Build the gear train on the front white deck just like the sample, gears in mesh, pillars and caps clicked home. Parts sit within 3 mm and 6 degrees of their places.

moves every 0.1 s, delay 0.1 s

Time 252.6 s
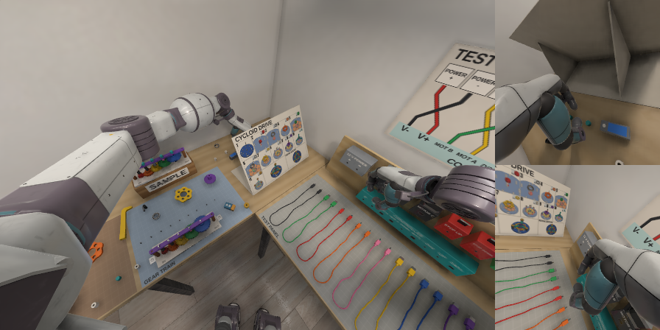C550 R607624322500600500514500599011t524536633i526580635m509554593e672543205 L494662430500600500400500508009t524463633i526421635m509445593e418579341 E509550

hold
hold
L499501499
hold
hold
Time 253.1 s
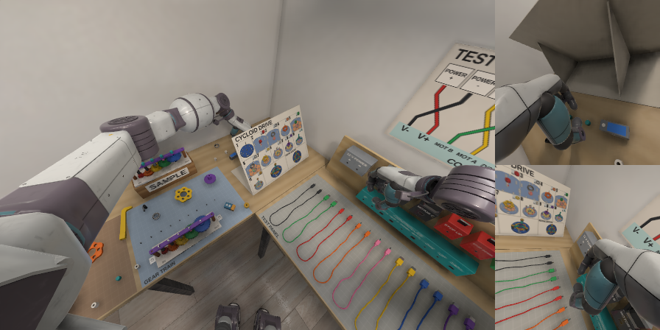C550 R607624322500600500514500599011t524536633i526580635m509554593e672543205 L494662430500600500400500508009t524463633i526421635m509445593e418580341 E509550

hold
L501502500
L501506500
L501515500
L501524501
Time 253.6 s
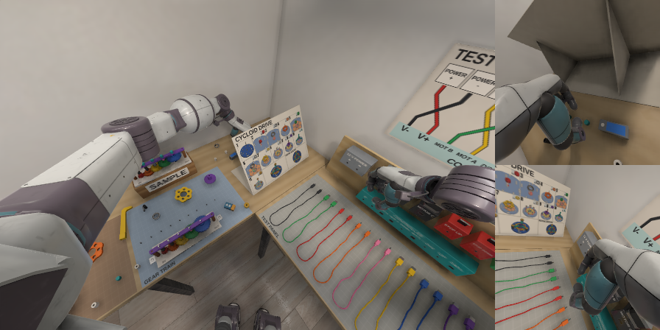C550 R607624322500600500514500599011t524536633i526580635m509554593e672543205 L494665430500600500400500508009t524463633i526421635m509445593e419581341 E509550

L502530501
L503529501
L501524500
L501516500
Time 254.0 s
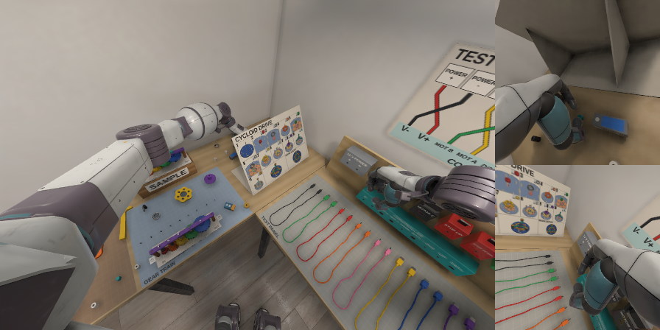C550 R607624322500600500514500599011t524536633i526580635m509554593e672543205 L495676430500600500400500508009t524463633i526421635m509445593e426587340 E509550

L499509500
L500505500
hold
Li500499501
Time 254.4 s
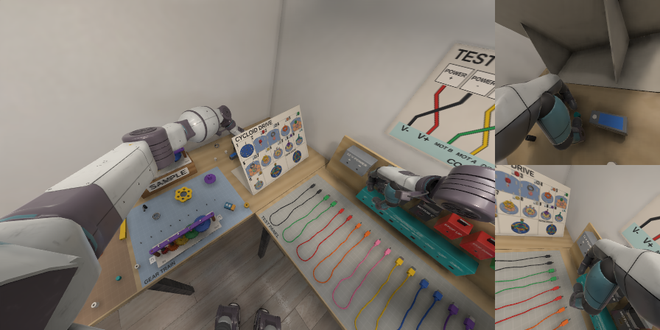C550 R607624322500600500514500599011t524536633i526580635m509554593e672543206 L495678430500600500400500508009t524463633i526421634m509445593e428588340 E509550

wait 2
Lt500501500i499499502
L500501500t500497500i500502501
L500499499t500496500i500503501
L500498500i500504501
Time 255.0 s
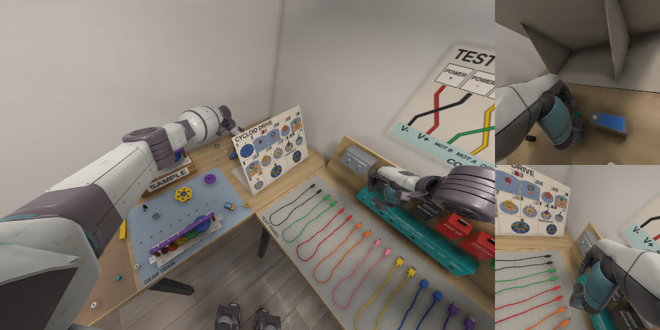C550 R607625322500600500514500599011t524536633i526580635m509554593e672543206 L495678430500600500400500508006t524461633i526423635m509445593e427588340 E509550

L499498500t500497500i500504500
Lt500497500i500505500
Li501505500
Lt500497500i500502500
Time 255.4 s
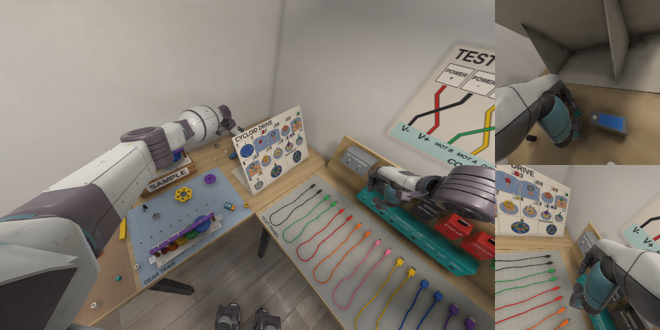C550 R607624322500600500514500599011t524536633i526580635m509554593e672543205 L495678430500600500400500508001t524458633i527427635m509445593e427588340 E509550

Lt500500499m500500499
Lt501498498i501502498m500500496
Li501503498
Lt501496499i501504499m500500496
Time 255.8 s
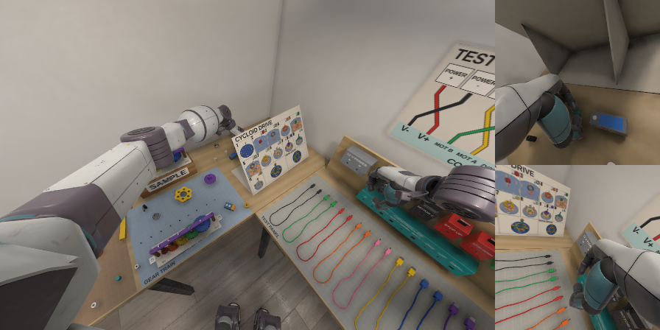C550 R607624322500600500514500599011t524536633i526580635m509554593e672543205 L495678430500600500400500508001t524458632i527428635m509445590e427588340 E509550

Lt500496499i500504499m500500496
L500498500m500500496
L500493500t500496499m500500496e497493502
L500481500m500500496e490487503
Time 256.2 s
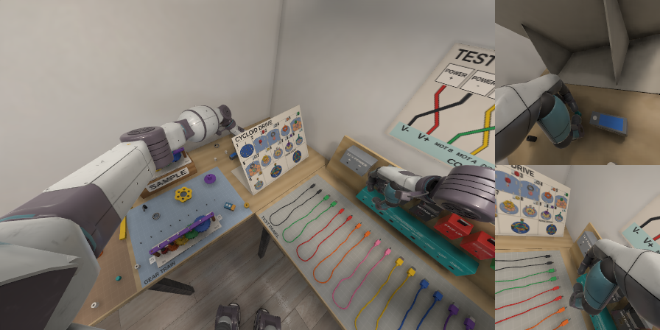C550 R607625322500600500514500599011t524536633i526580635m509554593e672543205 L495677430500600500400500508000t524457633i527429635m509445585e426587340 E509550

L500465501m500500496e482482504
L499461500e480482503
L500465500t501496499i501504499m500500497e485484503
L500476500e491488502
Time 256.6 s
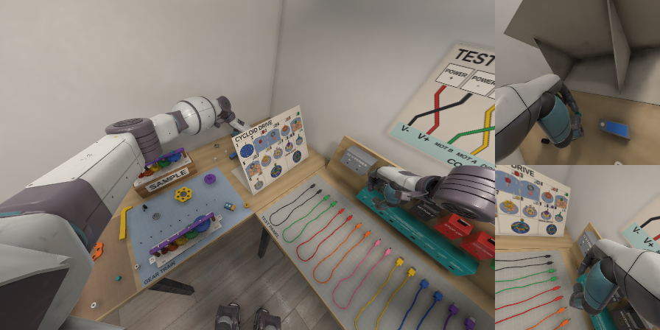C550 R607624322500600500514500599011t524536633i526580635m509554593e672543205 L495663430500600500400500508000t524457633i527429635m509445581e419580341 E509550

L500489500
hold
hold
hold
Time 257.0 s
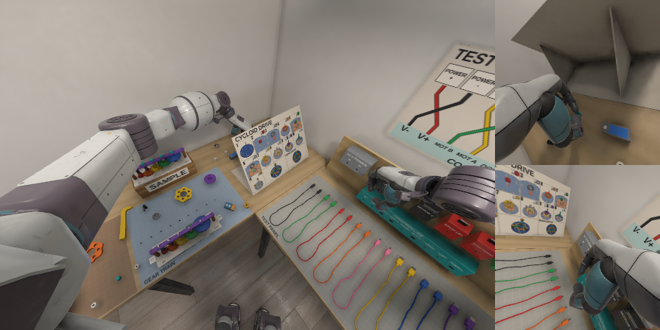C550 R607625322500600500514500599011t524536633i526580635m509554593e672543205 L495660430500600500400500508000t524457633i527429636m509445579e418578341 E509550

hold
L500508499
L501518500m500499500
L501530500
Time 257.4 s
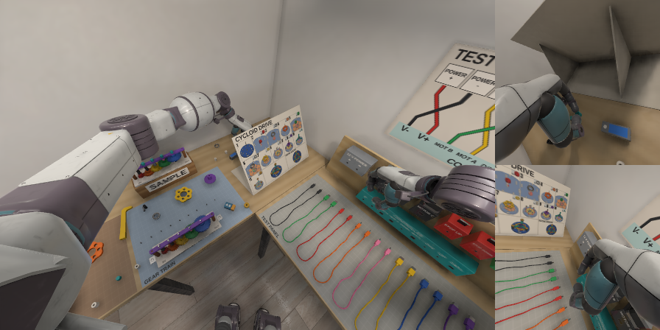C550 R607624322500600500514500599011t524536633i526580635m509554593e672543206 L495663430500600500400500508000t524457633i527429636m509445579e419580342 E509550

L500535500m500500501
L500532500t501497499
L500525500m500500502
L500514500i500503498m500500502
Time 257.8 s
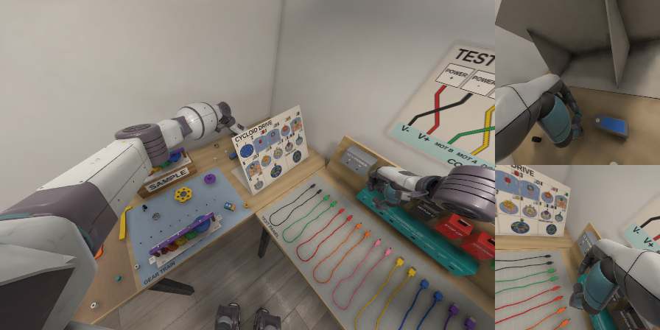C550 R607624322500600500514500599011t524536633i526580635m509554593e672543205 L495675430500600500400500508000t524457634i527429636m509445580e426587340 E509550

L500508499
L500504500
hold
hold
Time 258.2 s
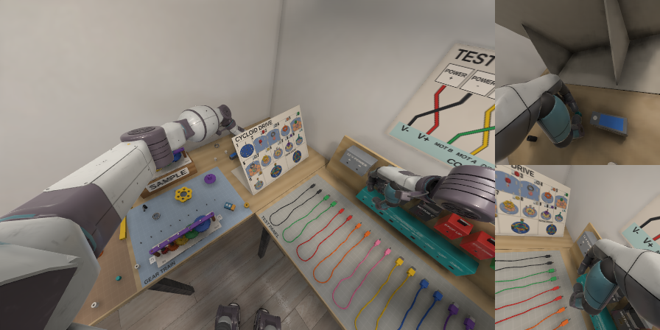C550 R607624322500600500514500599011t524536633i526580635m509554593e672543206 L495677430500600500400500508000t524457633i527429635m509445582e427588340 E509550

hold
L500500500t500498499i500502499
Lt500499500i500501500
Lt500501500i500499500
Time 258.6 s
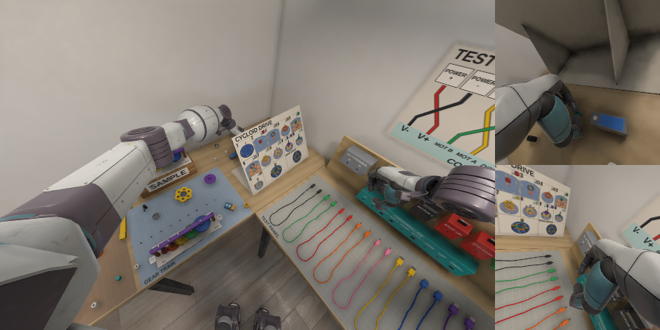C550 R607625322500600500514500599011t524536633i526580635m509554593e672543205 L495677430500600500400500508000t524457633i527429636m509445582e427588340 E509550

L500500500
Lt500501500
Lt500501500i500499500
Lt500504500i499497500
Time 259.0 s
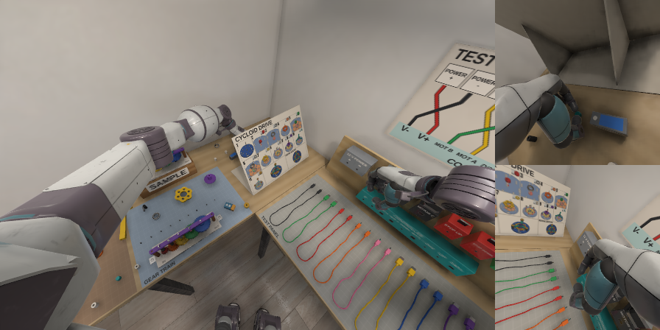C550 R607624322500600500514500599011t524536633i526580635m509554593e672543205 L495677430500600500400500508001t524458633i527428636m509445582e427588340 E509550

Lt500508500i499492500m500501503
L500500499t500506500m500501506
L500501497t500502500m500500507
L499503497t500499500i500499500m500500507
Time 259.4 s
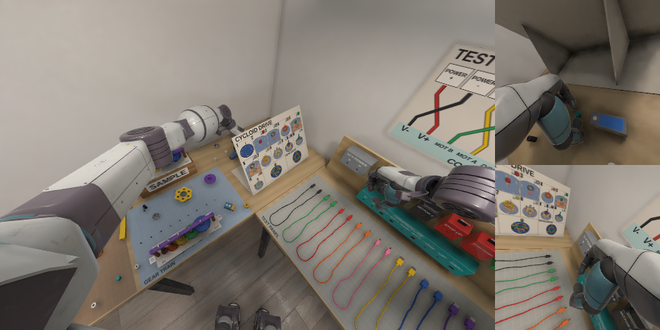C550 R607624322500600500514500599011t524536633i526580635m509554593e672543205 L495677429500600500400500508011t524465633i526420636m509446587e426588340 E509550

L499505499
Lm500500503
hold
hold
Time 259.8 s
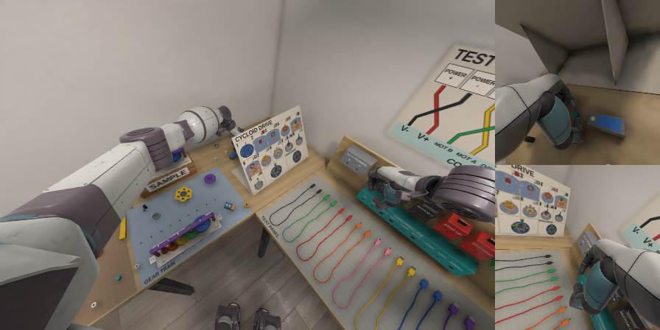C550 R607625322500600500514500599011t524536633i526580635m509554593e672543206 L495678429500600500400500508010t524463633i526421635m509446592e426588340 E509550

hold
L500500500t500497500i500503501
L501499500t500496500i500504501e499496502
L501499500t500496500i500505500
L500499500t500497500i501505500
Lt500497500i501505500
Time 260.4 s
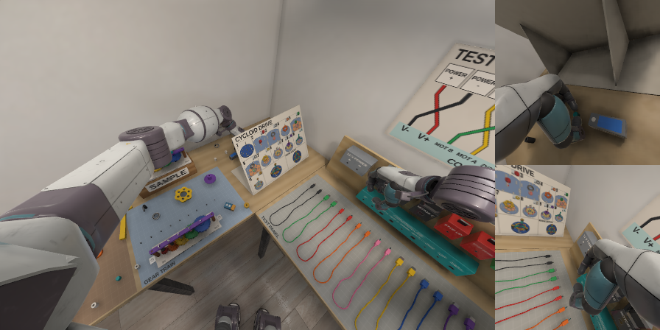C550 R607624322500600500514500599011t524536633i526580635m509554593e672543205 L495678429500600500400500508004t524460633i527425635m509446592e426587340 E509550

Lt500497500i501505500
Lt500501499i500501499
Lt500499498i500502498m500500499
Lt500497498i500503498m500501496
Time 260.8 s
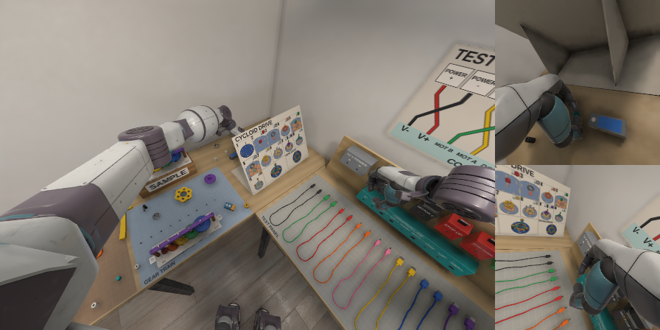C550 R607624322500600500514500599011t524536633i526580635m509554593e672543205 L495678429500600500400500508002t524459633i527428635m509446592e425587340 E509550

Lt501497499
Lt501496499i501503499m500500496
L500499500t501496499m500500496
L500495500i501504499m500500496
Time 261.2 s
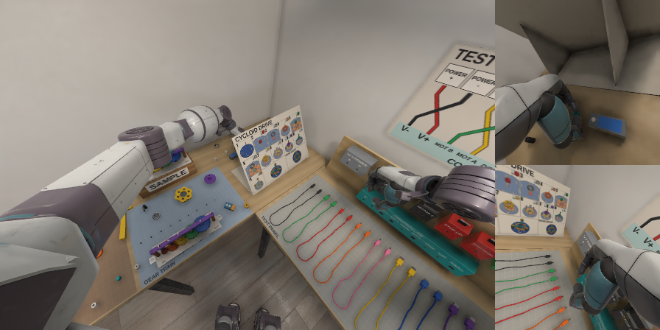C550 R607624322500600500514500599011t524536633i526580635m509554593e672543205 L495678429500600500400500508000t524458633i527429635m509446588e425587340 E509550

L500488500m500500496
L500474500t500496499m500500496
L500462500
L500460500m500500497e483479504
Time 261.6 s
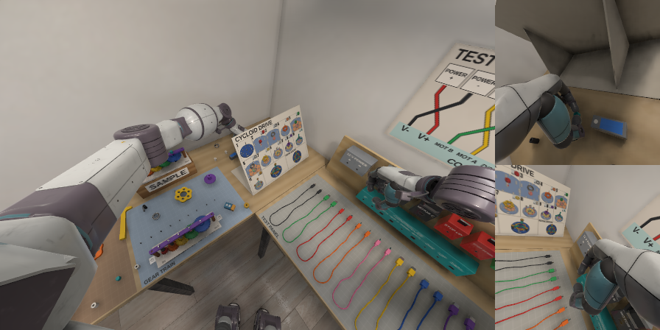C550 R607624322500600500514500599011t524536633i526580635m509554593e672543205 L495671429500600500400500508000t524458633i528429636m509446582e420583340 E509550

L500469500
L500484500m500499498
hold
hold
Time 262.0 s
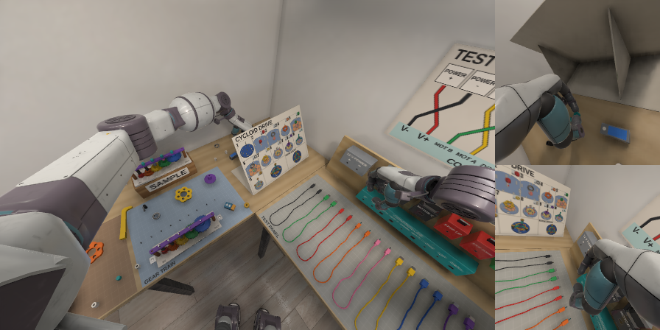C550 R607625322500600500514500599011t524536633i526580635m509554593e672544206 L495660429500600500400500508000t524458633i528429636m509445580e417579341 E509550

Lm500499499
hold
hold
hold
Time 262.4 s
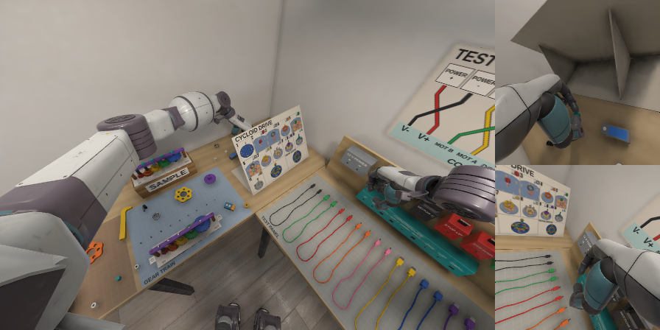C550 R607624322500600500514500599011t524536633i526580635m509554593e672543205 L495660429500600500400500508001t524458633i528429636m509444579e417578341 E509550

L501500500
hold
hold
hold
L500498500
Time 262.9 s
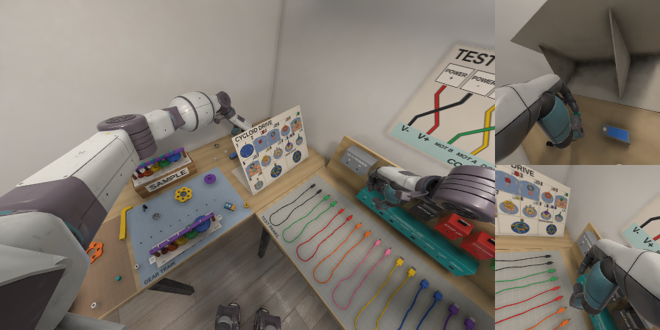C550 R607624322500600500514500599011t524536633i526580635m509554593e672543205 L496660429500600500400500508001t524458633i528429636m509444579e417578341 E509550

L499495499
L497489498500499500500
L493484496500497500500
L486481491500493500500
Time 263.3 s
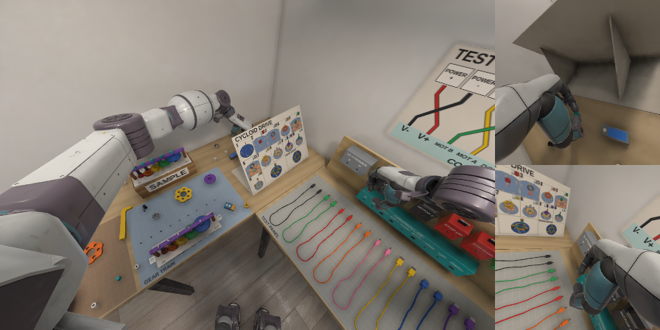C550 R607625322500600500514500599011t524536633i526580635m509554593e672543205 L494656428500600500400500506001t524458633i528429636m509444579e413577341 E509550

L478483486500489500500
L470487481500485500500e445487481
L465491478500482499500e442486476
L463494476500481499500
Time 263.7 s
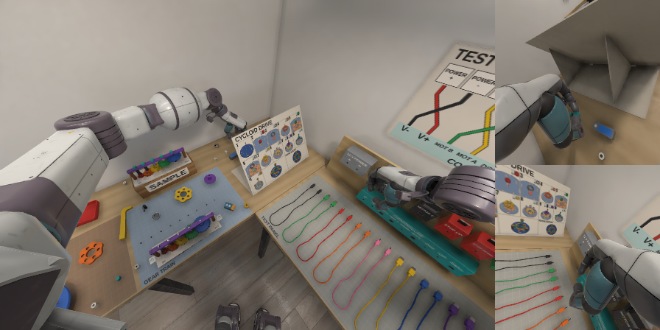C550 R607624322500600500514500599011t524536633i526580635m509554593e672543205 L484650421499600500401499487001t524458633i528429636m509444579e393571334 E509550

L463495475500481499500
L464496475500481500500
L463495475499481500500
L463494476500481499500
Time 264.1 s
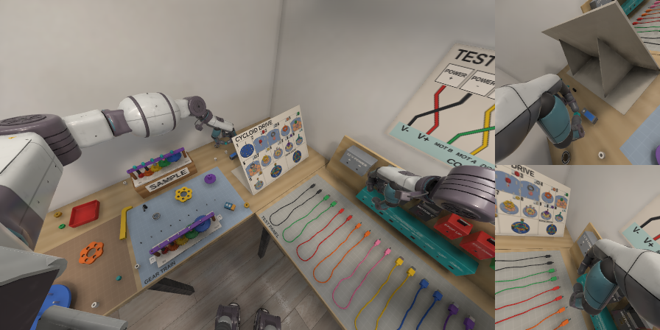C550 R607625322499600500514500599011t524536633i526580635m509554593e672543205 L469648411499600500408499460001t524458633i528429636m509444579e372566321 E509550

L464495475500481499500e460483468
L467495474500481499500e464483469
L471494474499481500500
L481495471499480500500
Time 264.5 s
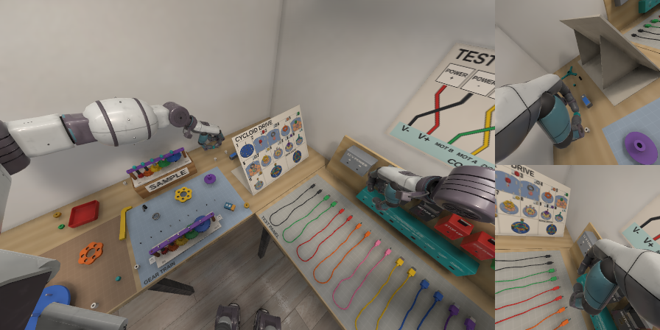C550 R607624322500600500514500599011t524536633i526580635m509554593e672543205 L455646400500600500422500437001t524458633i528429636m509444579e357559308 E509550

L492495469500480500500
L505497465500481500500
L514495463500481500500
L519495462500480500500t501496499i500504498
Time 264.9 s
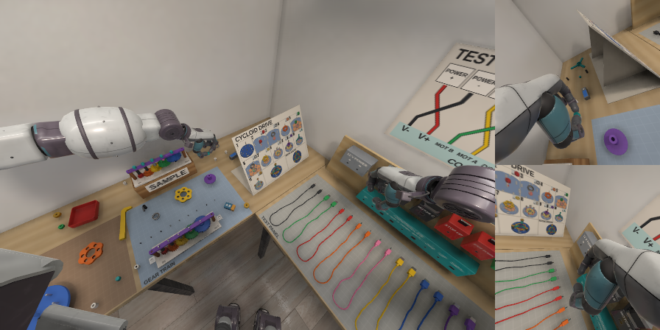C550 R607624322500600500514500599011t524536633i526580635m509554593e672543205 L456644386501600500442500418001t524458633i528429636m509444579e351559299 E509550

L521495462500480501500
L522495462499481501500e504508503
L522495461500481500500e507508506
L522495461500480500500
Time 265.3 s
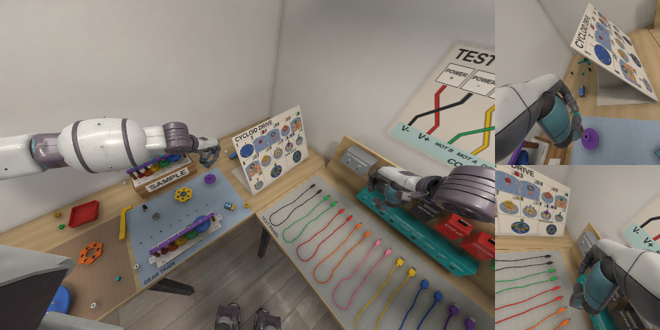C550 R607624322500600500514500599011t524536633i526580635m509554593e672543205 L464641370501600500467500406000t524457633i527429636m509444579e351563299 E509550

L521496461500480501500
L521496463499481501500
L520496465499483501500
L517497471499486501500
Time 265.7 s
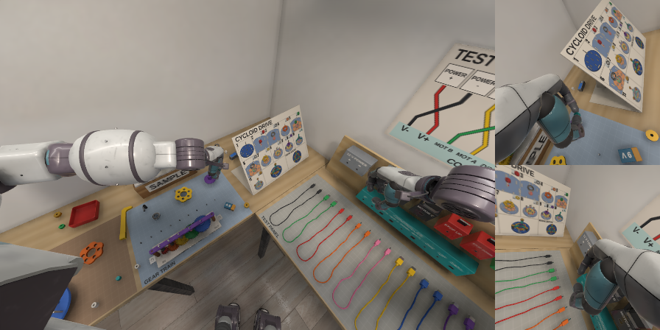C550 R607625322500600500514500599011t524536633i526580635m509554593e672543205 L472640355501600500493500400000t524457633i527429636m509444579e357569304 E509550

L512498478499489501500e518511517
L507500486499493501500e513506513
L504501492e509504507
L502500497499499501500e505502504
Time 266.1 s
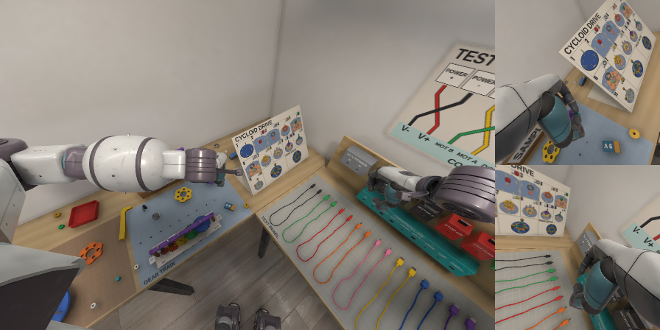C550 R607624322500600500514500599011t524536633i526580635m509554593e672543205 L476639348501600500505500400000t524457633i527429636m509444579e361572308 E509550

Le503500502
L500502500
hold
hold
hold
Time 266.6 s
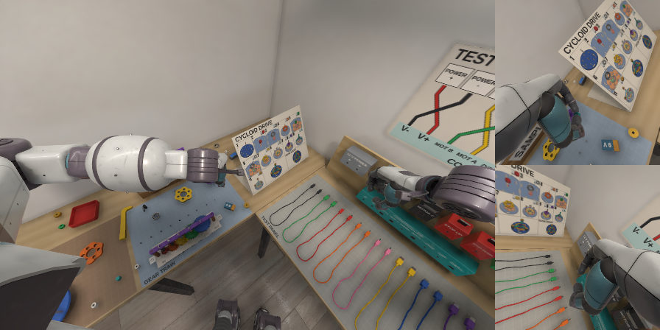C550 R607624322500600500514500599011t524536633i526580635m509554593e672543205 L476639348500600499505499400000t524457633i527429636m509444579e362573309 E509550

B499500504
L500500500501500500500 B497498515
B493496531
B489493546
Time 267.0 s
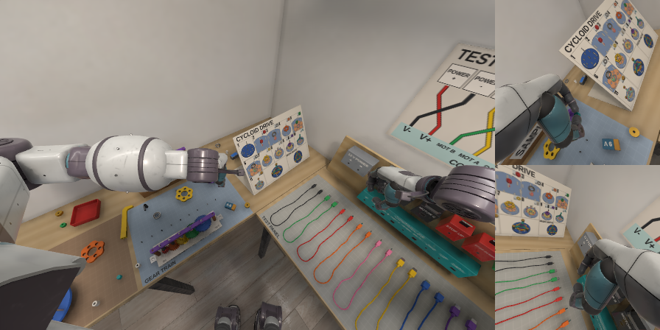C550 R607624322500600500514500599011t524536633i526580635m509554593e673543207 L476639348500600500505500400000t524457633i527429636m509444579e361573306 E509550

B487492559
B485490569
B484490574
B483489575
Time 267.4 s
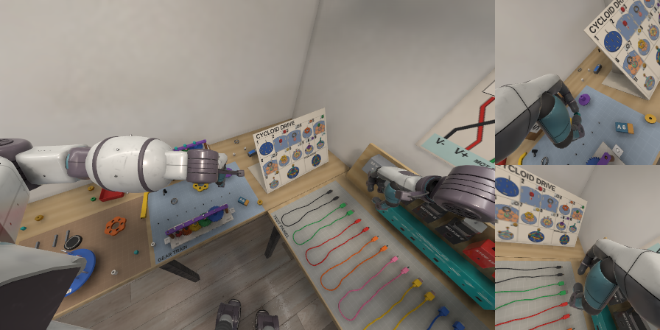C550 R607624322500600500514500599011t524536633i526580635m509554593e673543209 L476639348500600500505500400000t524457633i527429636m509444579e360573304 E509550

B484490572
B486491565
B489492554
B491494540
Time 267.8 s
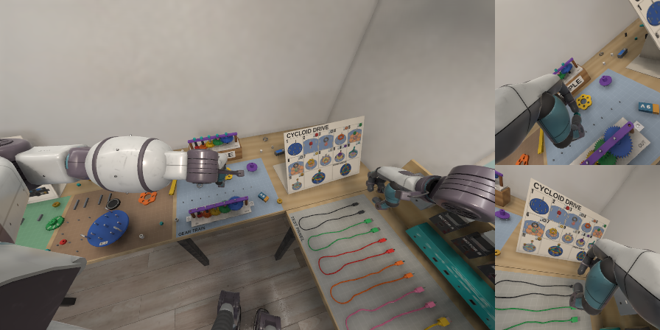C550 R607624322500600500514500599011t524536633i526580635m509554593e673543208 L476639349500600500505500400000t524457633i527429636m509444579e361573306 E509550

B495497524
hold
hold
hold
